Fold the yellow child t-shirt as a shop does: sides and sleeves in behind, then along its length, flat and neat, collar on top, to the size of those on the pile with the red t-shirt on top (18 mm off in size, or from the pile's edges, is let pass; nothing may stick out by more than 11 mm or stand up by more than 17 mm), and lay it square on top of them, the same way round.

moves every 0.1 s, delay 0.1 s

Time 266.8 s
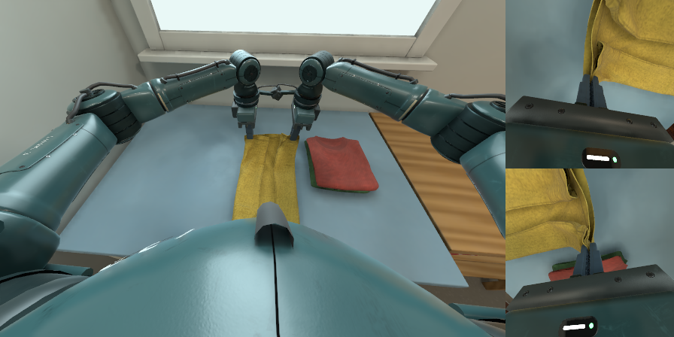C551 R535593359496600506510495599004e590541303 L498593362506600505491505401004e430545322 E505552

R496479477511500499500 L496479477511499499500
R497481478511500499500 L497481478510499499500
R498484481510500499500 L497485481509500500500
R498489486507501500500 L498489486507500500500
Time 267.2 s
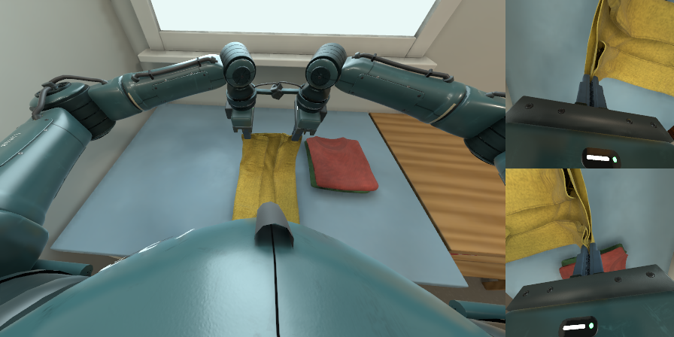C551 R533585350497598521510479597004e598538299 L497585353508598521492521403004e421541320 E505552

R499495492504501500500 L499494492504500500500
R499498497501500500500
hold
hold
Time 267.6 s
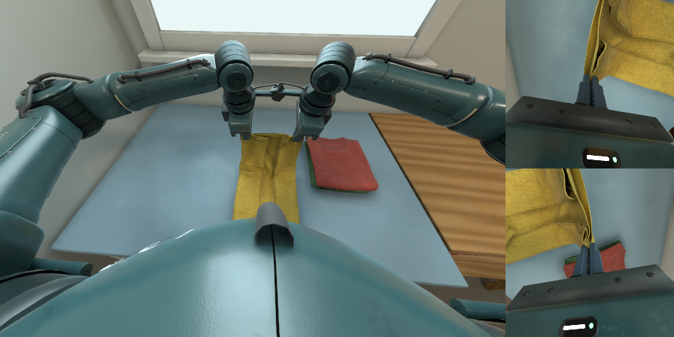C551 R532581346498596528511472595004e600537297 L496582349508596527492528404004e418540320 E505552

hold
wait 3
B499500500
B492500500
B481500500
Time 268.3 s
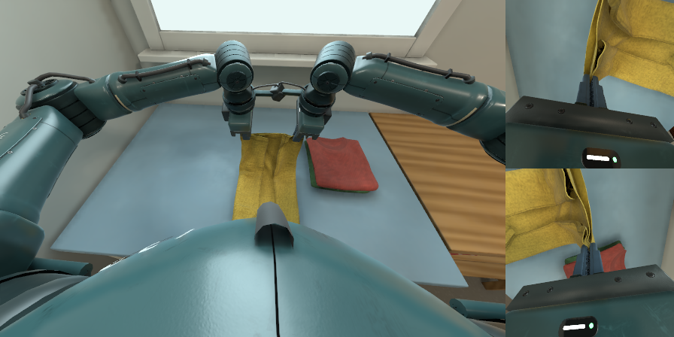C551 R532581346498596528511473596004e600537297 L496582349508596527492527404004e418540320 E505552

B467500500
B455500500
B445500500
B438500500
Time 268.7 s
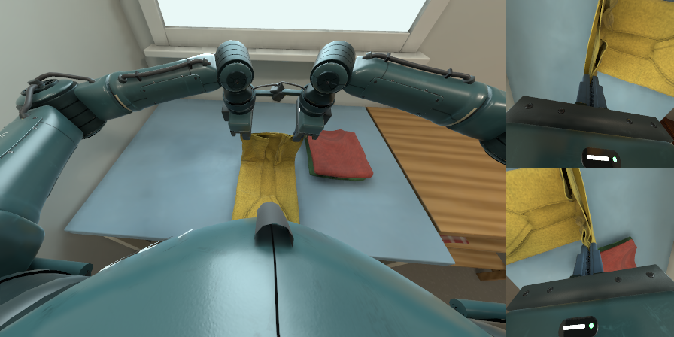C552 R532581346498596528511473596004e600537300 L496582349508596527492527404004e419540322 E505552

B434500500
B434500500
B435500500
B440500500
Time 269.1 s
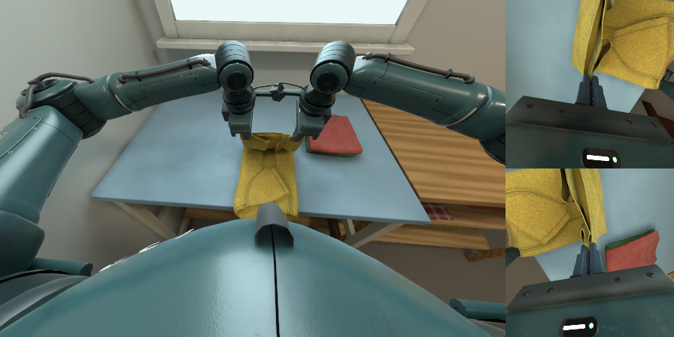C551 R532581346498596528511473596004e600537301 L496582349508596527492528404004e419540323 E505552

B447500500
B457500500
B469500500
B482500500
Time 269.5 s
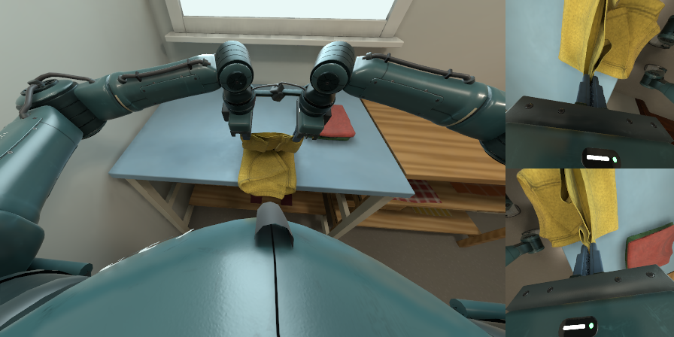C551 R532581346498596528511472596004e600537298 L496581349508596527492528404004e418540320 E505552

hold
hold
hold
hold
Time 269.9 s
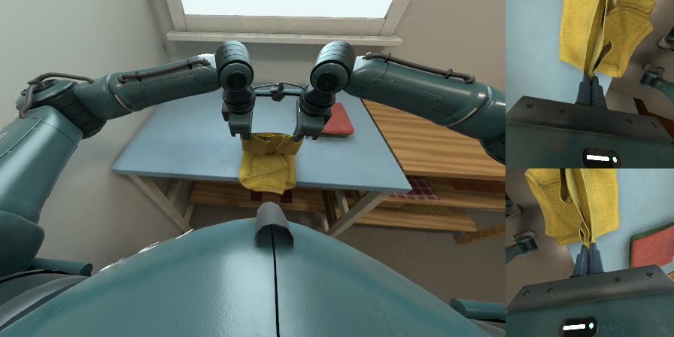C551 R532581346498596528511473596004e600537297 L496582349508596527492527404004e418540319 E505552

hold
hold
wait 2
R500503498502500500500 L500503498502500500500
R500506495504500500500 L500506495504500500500
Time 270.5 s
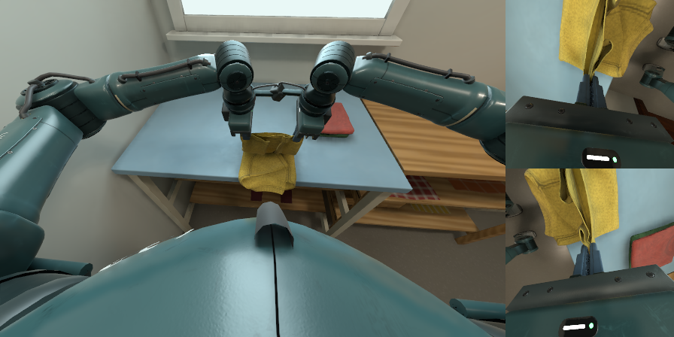C551 R532581346498596528511473596004e600537297 L496582349508596527492527404004e418540319 E505552

R500510493507501499500 L499510493507500499500
R499512492508501499500 L499512492508499499500
R499515490509500499500 L498515491510499499500
R499516489511500499500 L499516490511500500500
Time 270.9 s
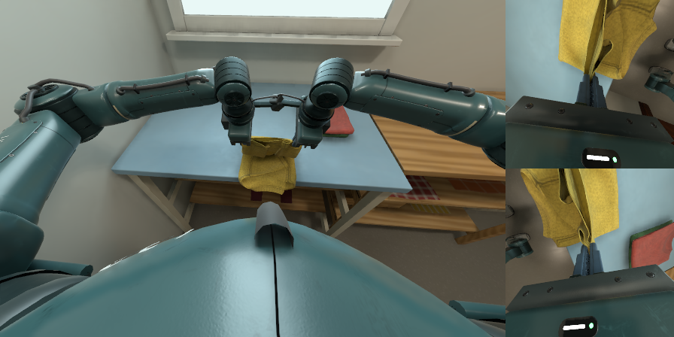C551 R532585343499593536511465593004e602539296 L496585346508593535493536407004e416542319 E505552

R500518489512501499500 L499517489512500499500
R499518488512501499500 L499518489512499499500
R499520488513501499500 L498519488513499499500
R499520487514501499500 L498520487513499499500
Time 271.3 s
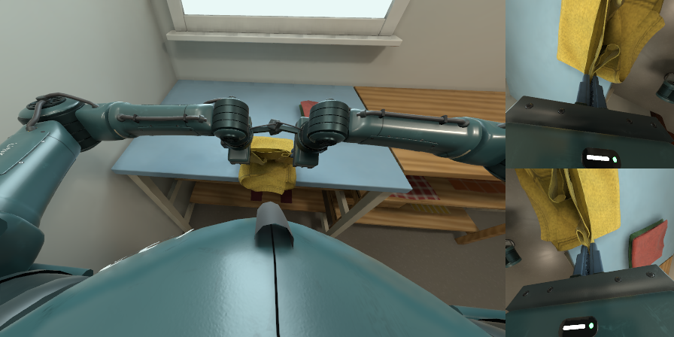C551 R532591339500587548511452587004e604544294 L495591343509587548494549413004e414547317 E505552

R500520488514501499500 L498520488513500499500
R500520489513501499500 L498520489514499499500
R499519490513501499500 L499518490513499499500
R499518491512501499500 L500517491512500499500
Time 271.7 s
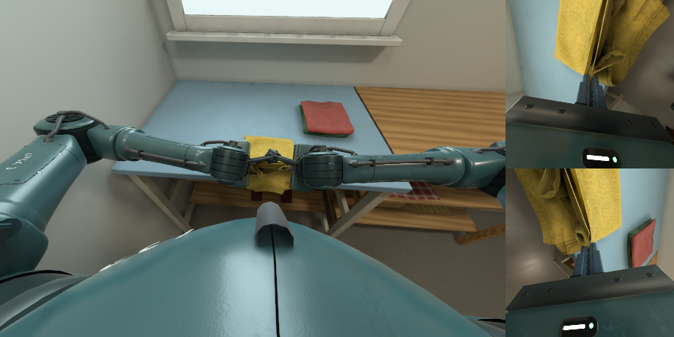C551 R531600334503575566511434574004e604552292 L494601337510575566496566425004e415554316 E505552

R499515493511500499500 L500515494511500499500
R499514495510500499500 L500514495510500499500
R499512496508501500500e495511500 L499512496508499499500e506509498
R500509497506501500500 L499510497506499500500
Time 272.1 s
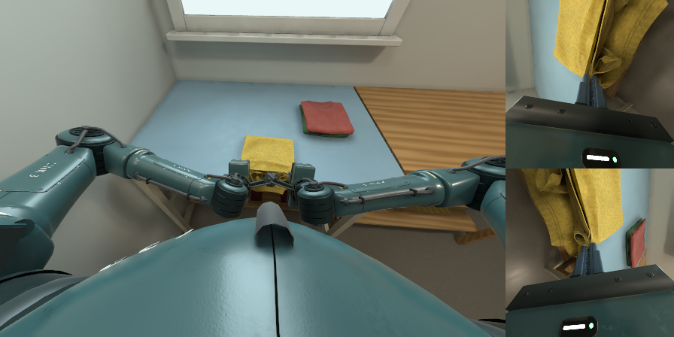C551 R531607330504563577510423563004e602559291 L494607334511563577498577437004e417561314 E505552

R500505499
L500502500501500500500
hold
hold
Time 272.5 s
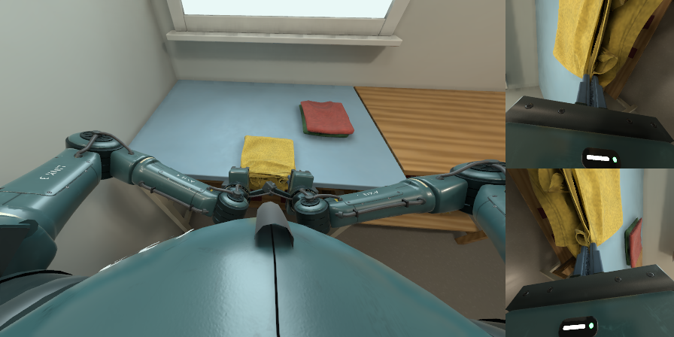C551 R531610330505559581510420558004e601561291 L494610333511559580498581441004e418562314 E505552

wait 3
R500500500501500500500
hold
R500501499 L500500500501500500500
R500501498502500499500 L500500499502500500500
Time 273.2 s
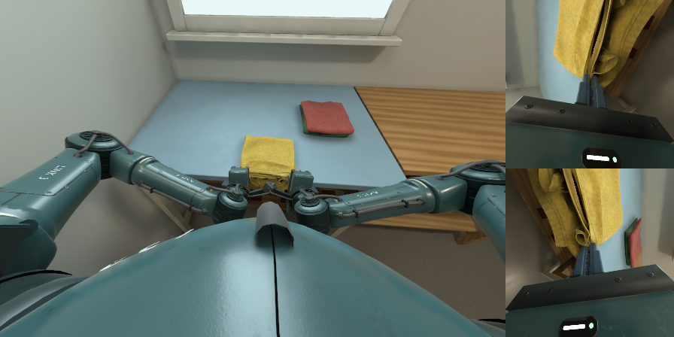C551 R531610330505559581510419558004e601561290 L494610333511559580499581441004e418562314 E505552

R500501497504500499500 L500501497503500500500
R501501497505500499500 L499502496505500500500
R501502497506501499500 L499502495506500500500
R500502496507501499500 L499502495506499499500
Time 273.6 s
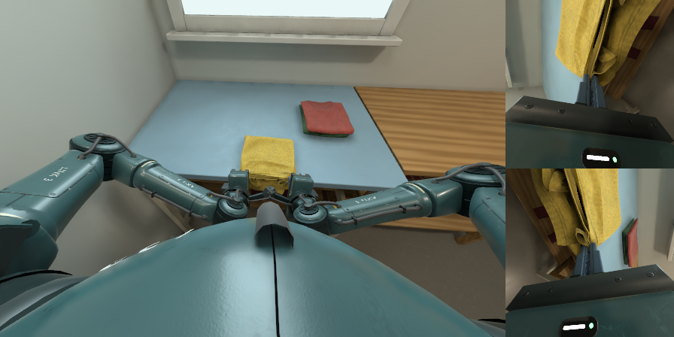C551 R531610328505554584509416554004e600563290 L494610332511554583499584446004e419564314 E505552

R500501496506501500500 L500502496506499499500
R500501497505500500500 L500502497505500500500
R500501498 L500501498503500500500
R500501499502500500500 L499500499
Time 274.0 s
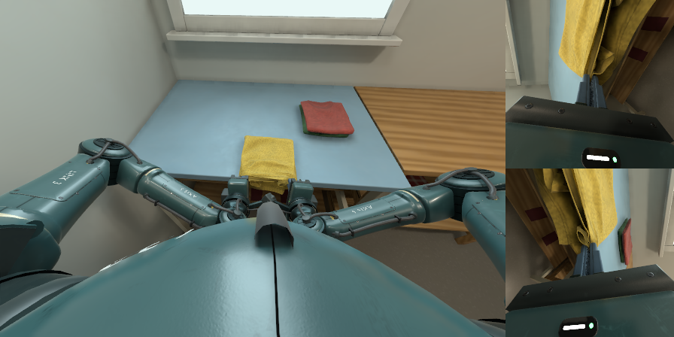C551 R531611327506547588509412547004e599566290 L494611331511548587500588452004e420566313 E505552

hold
hold
L500500500
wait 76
R500500498501500499500 L500501498502500500500
R501501497502500499500 L499501497504500500500
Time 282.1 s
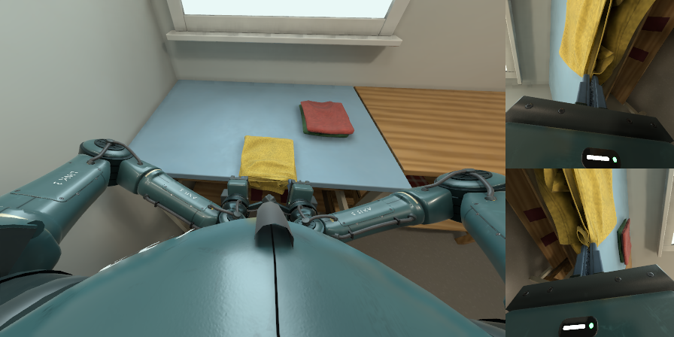C551 R531611327506546588509412546004e599566290 L493611330511547587500588453004e421567313 E505552

R501501496503500500500 L499501496504500500500
R501501497503501500500 L499501497504500500500
hold
R500500499501500500500
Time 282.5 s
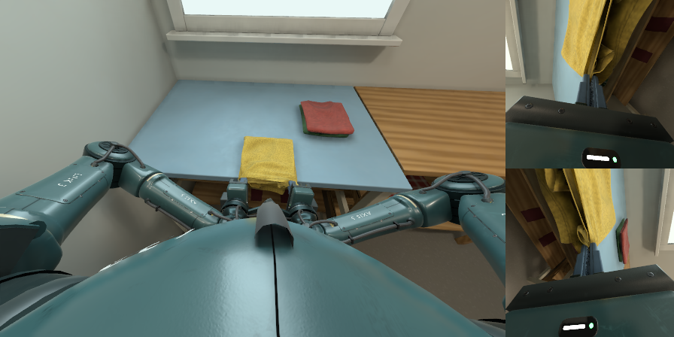C551 R531611325507543590509410543004e598568289 L493611329511542590500590457004e421568312 E505552

hold
hold
hold
hold
R500499501500500500510 L500499500500500500510
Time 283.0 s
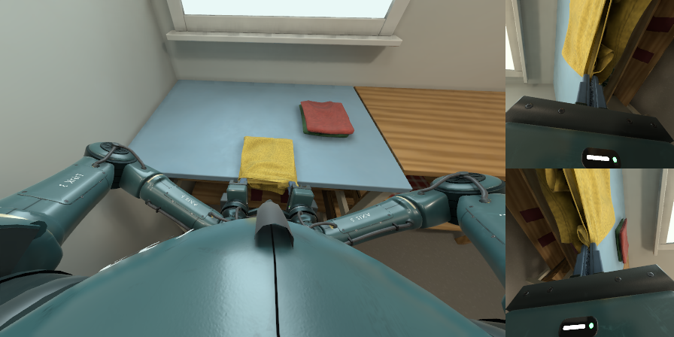C551 R531611325507543590509410542004e598568289 L493611329511542590500591458004e422568312 E505552

R500499502500500500506 L500499501500500500506
R500499502 L500498502
R500499502501500500505 L500498501
R500498501 L500498500499500500505
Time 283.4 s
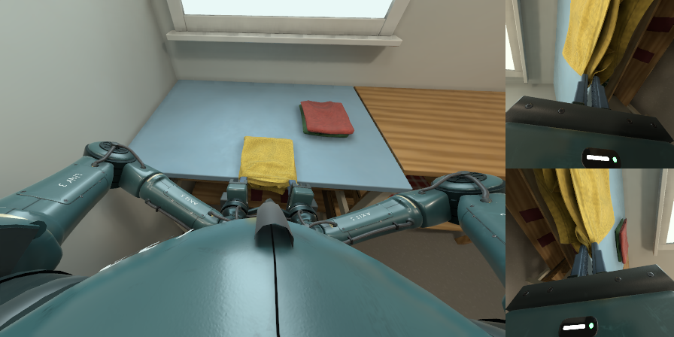C551 R531611326507543590509410542010e598568289 L493611330511542590500591458009e421568312 E505552

R500498500500500500503 L500498500499500499508
R500498499500500500500 L500498499500500499500
R500498498501500500500 L500498498
R500498495 L499498495501500500500
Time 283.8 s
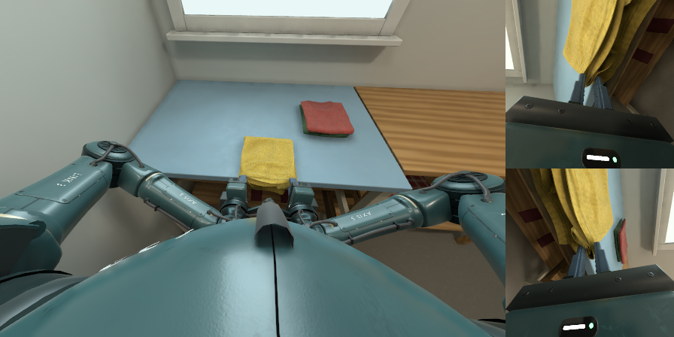C551 R531610326507542591509409541017e598567289 L493610329511542590501590457017e421568312 E505552

R499497492501500500506 L499497492501500500506
R499497491501500500500 L499497491502500500500
R499497490502500500504 L500497491502500500504
R500497490 L499497490502499500500
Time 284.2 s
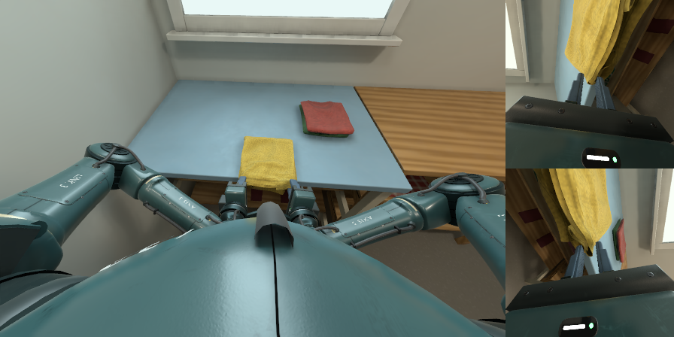C551 R531609323507540591509409540027e598569289 L493609326512540591501591459027e422569312 E505552

R499497490502500500505 L499496490502499500506
R500497493503500500500e499509495 L499497493502500500500e500507495
R500498495503501500508e501510492 L499498495503500500507e498510494
R502500497503501499500e502510491 L499500496503500500500e497511493
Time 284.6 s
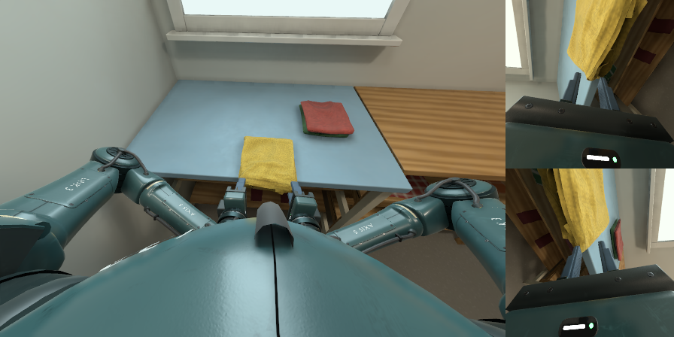C551 R530608319507537593509407537036e597571288 L492608323511538592501592462037e423571311 E505552

R503501498503500499508e503508492 L499502497504500500508e497509493
R503503498504500500500e504508491 L498504499504500499500e496509493
R503504498504500500507e503508491 L497504499504500500507e496509493
R502505499504500500500e502509491 L498504500503500500500e496509493
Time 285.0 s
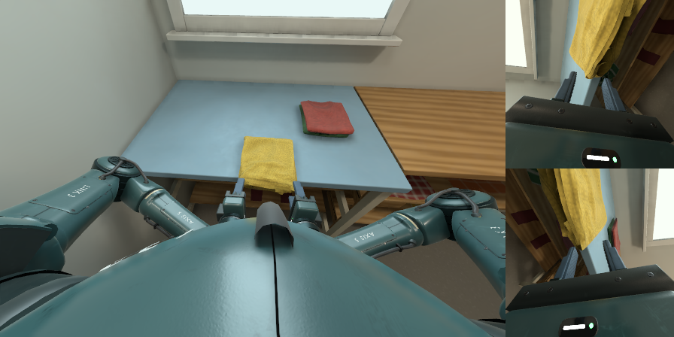C551 R531608318507533594508406532052e598575284 L492608322511533594502594467052e422575308 E505552

R502505500503500500506e502508491 L499504500503500500506e496508493
R501504501503500500500e501507491 L499505501503500499500e496508493
R501504501502500499505e501507492 L499505501502500500505e496507493
R501505502e501506492 L499505502501500500500e496507493
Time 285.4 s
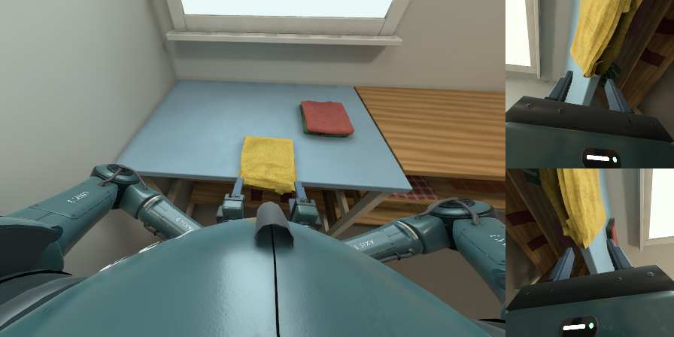C551 R532610318507528596508404528065e599578281 L491610322511529595502596471065e420579305 E505552

R501505502501500500505e501505493 L499504502501500500505e496506493
R500505503e500503495 L500505503e496506493
R500505504501500500505 L500505504501500500505e497506493
R500504505501500500500 L501505505501500500500e497506493
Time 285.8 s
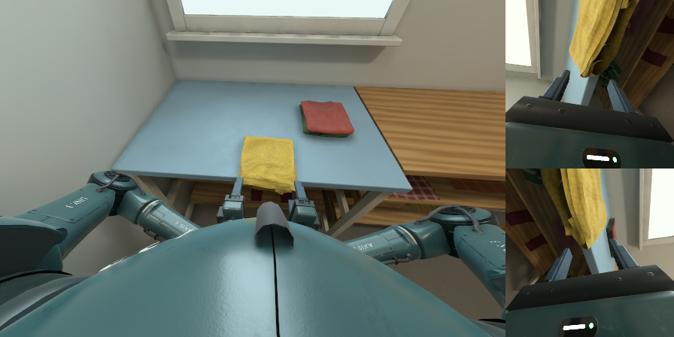C551 R532612319508527596507404527075e600580278 L491612323511528595502596472075e418581303 E505552

R500504505501500500500 L501504505502500500500e497505494
R500503504501500500500 L500503504
hold
hold
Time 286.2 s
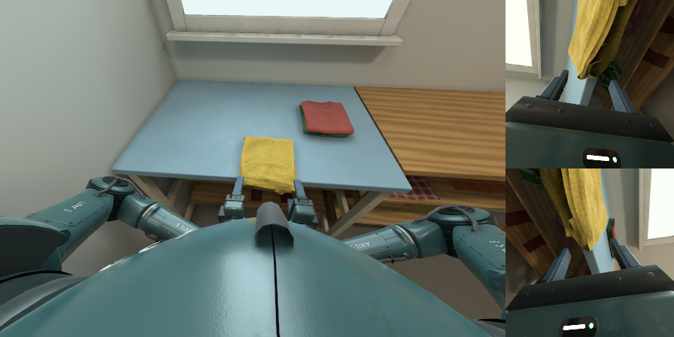C551 R532614321508526596507403525076e600580278 L491614324511526596502596474076e417583300 E505552

hold
R500500501 L500500501
R501500503 L501500503e498502497
R501500505 L501500505e497504495
R501500506 L501500506e496503495
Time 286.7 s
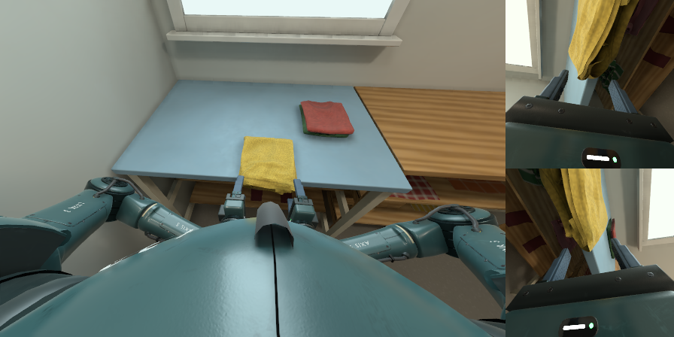C551 R533614322508526596507403525076e600580278 L491614326511526596502596474076e416583300 E505552

R500500506 L501500506e497502497
R500500506 L501500506
R500500506 L500501506
R501500506 L500500506
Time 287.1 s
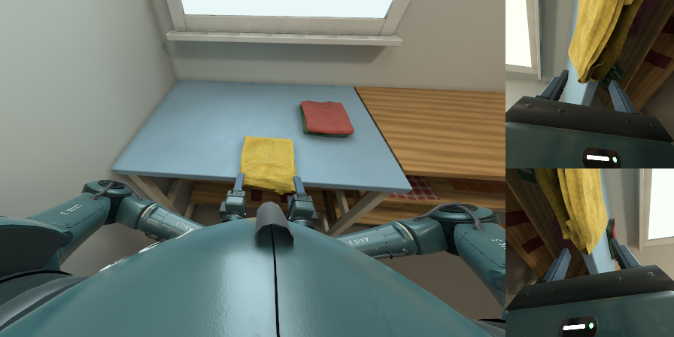C551 R533614324508526596507403525076e600579279 L492614328511526596502596474076e415584299 E505552

R501500506 L501500506
R501500505 L501499506
R500500506 L501499506
R500500506500501500500 L500500506
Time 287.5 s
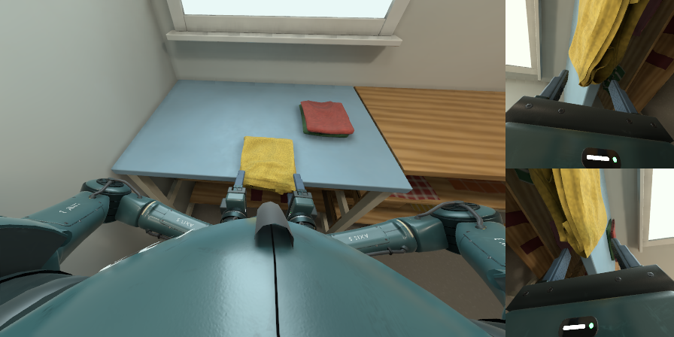C551 R533614326508526596507403525076e600579279 L492614330511526596502596474076e415584299 E505552

R500500506500501500497 L500501506500500499497
R501500505 L500500506500500499497
R501499506 L501499506
R501499506 L501499506
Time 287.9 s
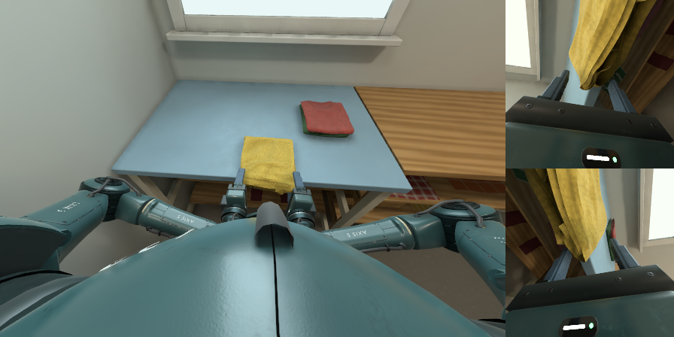C551 R533614328509526596507403525073e600578280 L492614333511526596503596474073e415583300 E505552

R500499506500500500497 L500499506500500500497
R500498505 L500498505
R500497505 L500497505
R500496504500500500494 L501496504500500500494
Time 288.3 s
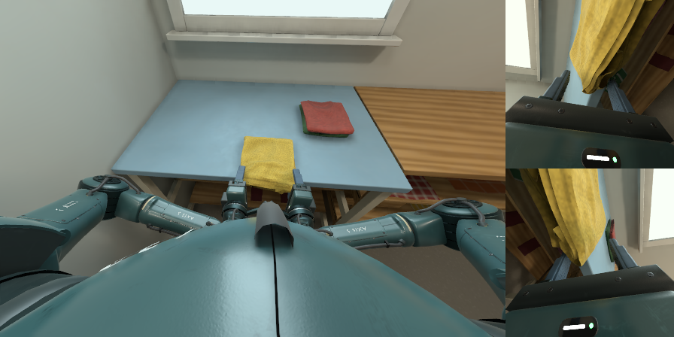C551 R533613331509526596507403525070e600577280 L492613335511526596503596474070e415582300 E505552

R500495502 L501495502
R500494501500499500493 L501494501500500500493
R500494501 L500493500
R500494500500500500494 L500493500500500500494
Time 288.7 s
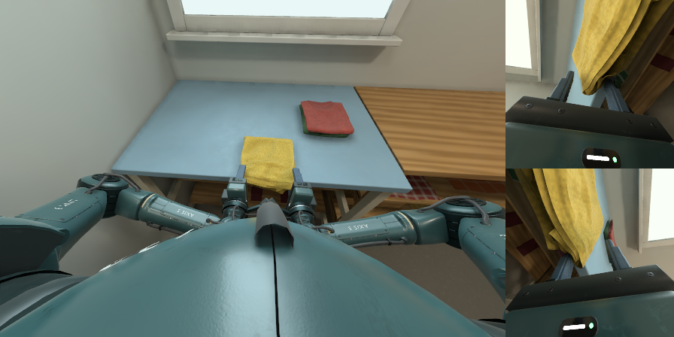C551 R534611332508526596507403525057e601576281 L493611336511526596503596474057e414581301 E505552

R500494500 L500494500
R500494500500500500496e500495504 L500495501500500500496
R500495501 L500496501
R500497500500500500497 L500497501500500500497
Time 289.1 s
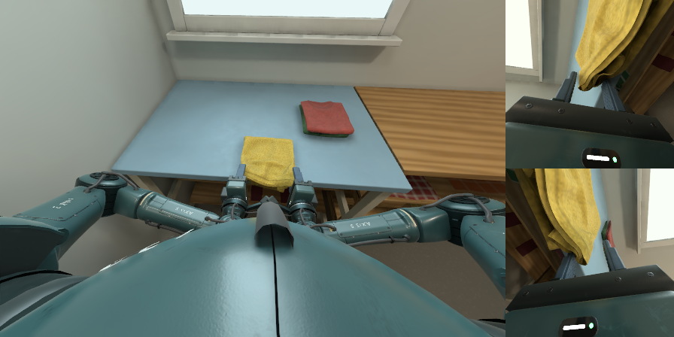C551 R533609332508526596507403525047e601575281 L493609336511526596503596474047e414581301 E505552

R500499501 L500499501
R500500503 L501500502500500500496
R500501504 L501501504
R500501505500500500496 L501501505
